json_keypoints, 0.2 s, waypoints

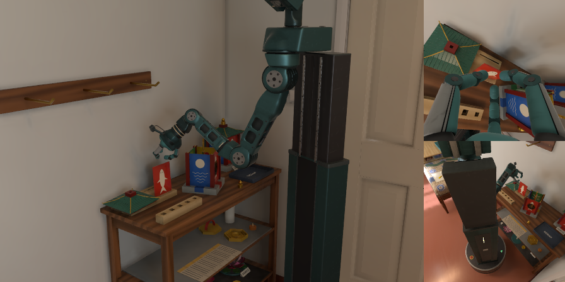R 361 -452 231, 12 -67 -73, -94 -32 15, 26, tips 0 -22 151, 18 10 151, -18 11 151. Base. Camera 1048 1234 782, -47 -84 -26, -87 49 -1
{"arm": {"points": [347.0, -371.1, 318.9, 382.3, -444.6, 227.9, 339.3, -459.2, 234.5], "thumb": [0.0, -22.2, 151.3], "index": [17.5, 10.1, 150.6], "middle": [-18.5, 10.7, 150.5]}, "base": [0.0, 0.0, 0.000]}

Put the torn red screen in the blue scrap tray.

{"arm": {"points": [298.0, -382.2, 349.3, 330.6, -452.6, 253.9, 277.0, -457.9, 254.7], "thumb": [0.0, -25.7, 153.1], "index": [22.4, 12.8, 152.9], "middle": [-22.3, 12.3, 152.8]}, "base": [0.1, 0.0, 0.000]}
